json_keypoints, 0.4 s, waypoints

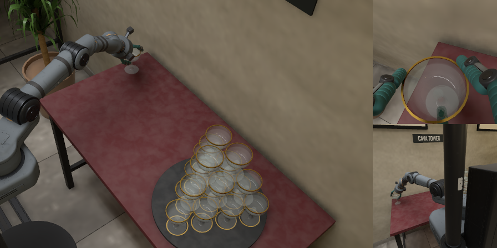R 850 368 105, 61 37 -71, 75 -55 36, 86. Base. Camera -77 -962 1416, 48 46 -75, 76 -65 8
{"arm": {"points": [777.6, 324.5, 189.3, 810.3, 397.5, 85.4, 890.3, 339.2, 123.7]}, "base": [0.0, 0.0, 0.000]}

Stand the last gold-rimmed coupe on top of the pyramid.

{"arm": {"points": [772.3, 305.9, 239.3, 810.1, 375.0, 137.6, 880.0, 324.2, 171.3]}}
